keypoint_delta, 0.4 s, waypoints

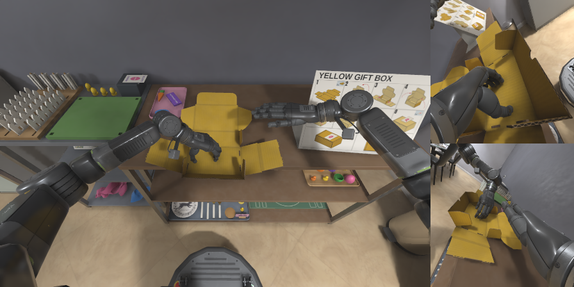R 209 435 412, -41 90 10, -88 -43 22, 28, tips 56 104 74, 27 143 97, 4 150 105, -17 141 101, -40 122 87. L -41 558 380, 1 100 1, -99 1 -14, 64, tips 15 -8 124, 20 -87 126, 4 -88 125, -12 -89 122, -27 -91 109. Base. Head 0 49. Camera 1395, 0 77 64, 100 0 0

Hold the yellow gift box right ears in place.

R478520527482492444479487459t501500500i500500500m500503496r500503497l500500499 L498513498493500499502502499t499502500i500499500m500500501r500500500l500500500 B500500500 E499500
